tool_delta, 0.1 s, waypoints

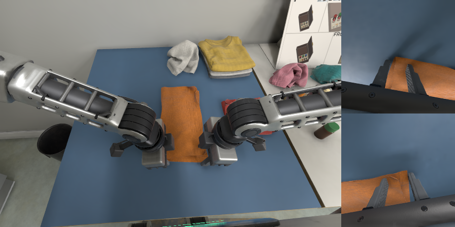R 98 470 185, -22 97 3, 4 4 -100, 44. L -16 470 181, 22 97 7, -4 -6 100, 34. Base. Head -5 55. Camera 546, 0 82 58, 100 0 0

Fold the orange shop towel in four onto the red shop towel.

R501493502500500500488 L500505501499500500490 B500500500 E500499
